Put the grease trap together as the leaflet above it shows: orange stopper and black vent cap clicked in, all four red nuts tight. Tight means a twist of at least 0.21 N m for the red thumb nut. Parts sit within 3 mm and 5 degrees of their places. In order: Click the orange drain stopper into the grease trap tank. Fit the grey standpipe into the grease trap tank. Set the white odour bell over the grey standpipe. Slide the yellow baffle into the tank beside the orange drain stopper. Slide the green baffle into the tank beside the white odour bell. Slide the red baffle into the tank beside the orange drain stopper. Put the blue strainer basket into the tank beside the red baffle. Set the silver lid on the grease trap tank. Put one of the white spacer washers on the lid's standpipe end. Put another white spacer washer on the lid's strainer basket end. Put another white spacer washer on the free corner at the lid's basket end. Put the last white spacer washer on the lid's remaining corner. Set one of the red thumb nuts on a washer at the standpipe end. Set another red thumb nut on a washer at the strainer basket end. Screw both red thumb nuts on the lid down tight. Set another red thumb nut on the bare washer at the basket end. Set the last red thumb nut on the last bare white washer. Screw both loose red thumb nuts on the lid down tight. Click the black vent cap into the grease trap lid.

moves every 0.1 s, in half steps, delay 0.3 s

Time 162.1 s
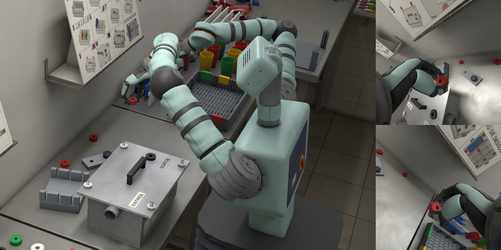C532 R514752735500600500410500544020t512523604i519554605m505557605e607707746 L484749680500600500588500548021t513477604i520442605m505443605e507700616

hold
hold
hold
Lt501481494i498511497
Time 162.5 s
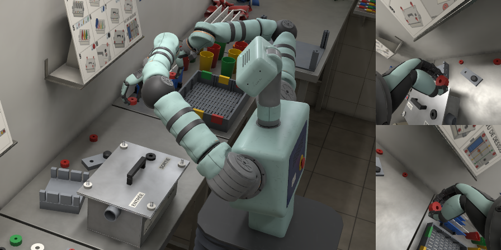C532 R514752735500600500410500544020t512523604i519554605m505557605e607707746 L484749680500600500588500548021t513477604i520442605m505443605e504705616

hold
Rm501488495
B494505500
B484513500
B473521500
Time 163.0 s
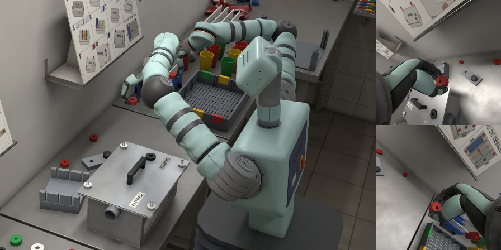C532 R514752735500600500410500544020t512523604i519554605m505557605e607707746 L484749680500600500588500548021t512477604i519442605m505443605e504706616

B464528500
B458533500
B455536500
B455536500
